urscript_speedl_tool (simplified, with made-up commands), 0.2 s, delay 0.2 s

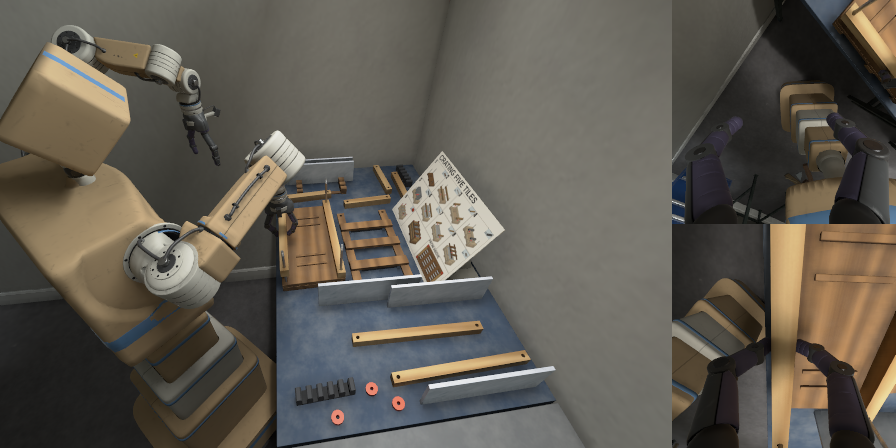R -167 739 760, 2 100 0, 99 -2 15, 21, tips 0 -20 146, 0 18 147. L -420 530 903, 0 100 0, 80 0 -61, 100, tips 0 59 146, 0 -58 147. Base. Camera 821, 1 68 74, 100 -2 0

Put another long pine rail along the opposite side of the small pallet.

right: speedl(in_tool([-0.001, -0.001, 0.022, 0.00, 0.00, 0.00]), a=5)
right: rq_move(242)
right: set_thumb([0.000, 0.000, 0.000])
right: set_index([0.000, 0.000, 0.000])
left: speedl(in_tool([0.000, 0.000, 0.000, 0.00, 0.00, 0.00]), a=5)
left: rq_move(53)
left: set_thumb([0.000, 0.000, 0.000])
left: set_index([0.000, 0.000, 0.000])
set_base([0.000, 0.000, 0.00])
